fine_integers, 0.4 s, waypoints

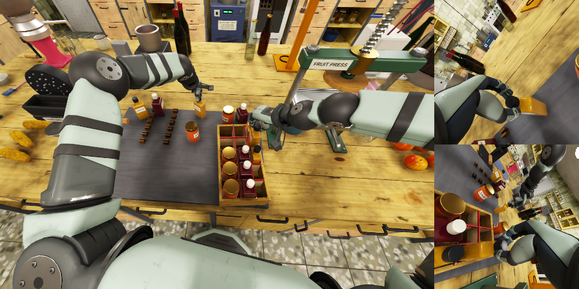R 517 -42 190, 26 -2 -97, 54 83 13, 17, tips 12 23 105, 20 53 106, 5 53 105, -9 37 47. L 684 230 136, 0 0 -100, -99 -15 0, 28, tips 13 -19 104, 20 -59 106, 6 -60 105, -8 -34 55. Base. Head 13 56. Camera 125 16 621, 55 12 -83, 22 -98 0
51710,-4190,19002,8331,27625,864,1677,1230,2327,10484,2006,5257,10608,470,5270,10465,-883,3655,4675,68399,22998,13589,23797,-20497,7,2773,1285,-1897,10441,1977,-5875,10561,558,-5985,10543,-813,-3384,5511,0,0,0,2219,9709

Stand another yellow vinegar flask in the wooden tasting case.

51805,-4223,14973,8335,27611,876,302,1331,3527,10184,1906,4457,10408,470,4870,10365,-880,3567,4670,68423,22948,13583,23767,-20557,67,1435,1292,-2508,10446,1980,-4956,10567,557,-5221,10544,-812,-3388,5515,-6,25,2,2213,9708
